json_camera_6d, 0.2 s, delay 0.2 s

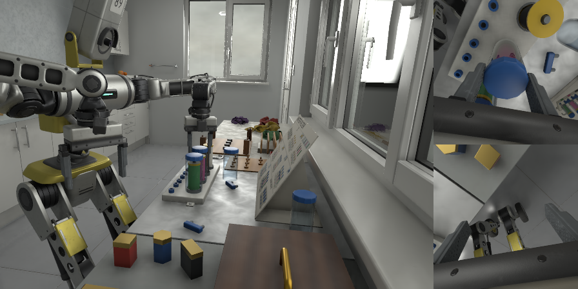R -270 73 664, -3 97 24, -72 14 -68, 110. L -62 20 1061, -4 97 24, 98 -1 20, 59. Base. Camera 420, 3 -97 -24
{"right": {"position": [-0.270, 0.073, 0.664], "rotation": [0.690, 0.197, -0.697, -0.724, 0.144, -0.675], "gripper": 0.110}, "left": {"position": [-0.062, 0.020, 1.061], "rotation": [-0.198, -0.241, 0.950, 0.980, -0.012, 0.201], "gripper": 0.059}, "base": [0.000, 0.000, 0.000]}

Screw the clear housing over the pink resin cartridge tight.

{"right": {"position": [-0.270, 0.073, 0.664], "rotation": [0.690, 0.197, -0.697, -0.723, 0.145, -0.675], "gripper": 0.110}, "left": {"position": [-0.061, 0.020, 1.061], "rotation": [-0.388, -0.234, 0.892, 0.921, -0.064, 0.384], "gripper": 0.069}, "base": [0.000, 0.000, 0.000]}
